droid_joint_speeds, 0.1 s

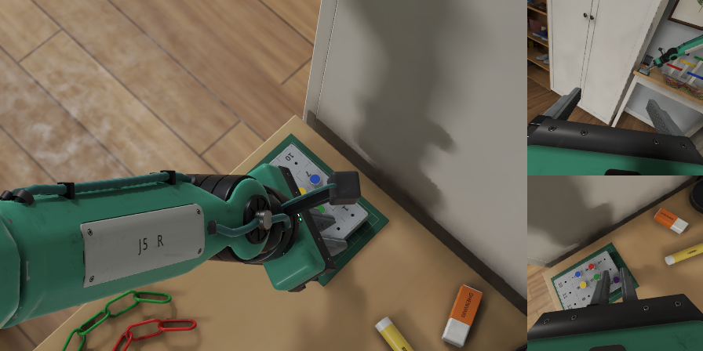R joints -2 77 -44 76 40 -12 -123, 437 -738 40, 54 -22 -82, -38 -93 0, 18. L joints -12 11 -7 104 89 -60 103, 455 74 154, 37 -92 -15, -91 -39 13, 110. Torso joints 830. Camera 154 -887 886, 31 26 -91, 70 -71 3

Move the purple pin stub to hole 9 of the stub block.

[0.00, 0.00, 0.00, 0.00, 0.00, 0.00, 0.00, 0.84, 0.00, 0.00, 0.00, 0.00, 0.00, 0.00, 0.00, 0.00, 0.000]
